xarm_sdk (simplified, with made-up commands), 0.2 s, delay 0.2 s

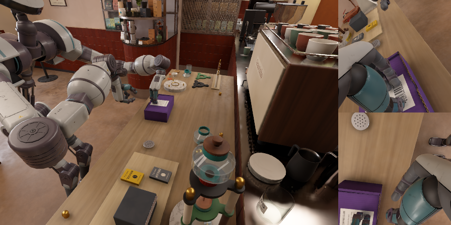R 547 73 204, 43 74 -52, -27 -45 -85, 7, tips 21 39 153, 24 78 155, 9 54 92. L 642 231 93, 1 0 -100, 10 100 0, 25, tips 23 -35 153, 30 -80 155, 6 -80 154. Base. Camera 853 -775 693, -9 82 -57, 99 12 1
right.set_servo_cartesian([547.3, 72.6, 203.7, -121.4, 0.2, -30.5])
right.set_gripper_position(51)
right.move_thumb(21.4, 38.5, 153.2)
right.move_index(23.5, 77.9, 154.6)
right.move_middle(8.9, 54.3, 92.3)
left.set_servo_cartesian([642.5, 230.5, 93.3, -179.9, 0.4, 174.4])
left.set_gripper_position(175)
left.move_thumb(22.5, -35.3, 153.1)
left.move_index(29.6, -80.1, 154.9)
left.move_middle(6.1, -80.4, 154.5)
base.move(0.0, 0.0, 0.0)

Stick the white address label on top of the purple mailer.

right.set_servo_cartesian([549.1, 73.1, 202.9, -121.5, 0.2, -30.5])
right.set_gripper_position(50)
right.move_index(23.3, 77.3, 155.0)
right.move_middle(8.9, 54.3, 92.4)
left.set_servo_cartesian([675.6, 228.3, 88.4, -180.0, 0.5, 174.5])
left.set_gripper_position(178)
left.move_thumb(21.1, -34.5, 153.2)
left.move_index(29.6, -80.2, 153.9)
left.move_middle(6.1, -80.5, 154.6)
base.move(0.2, 0.0, 0.0)
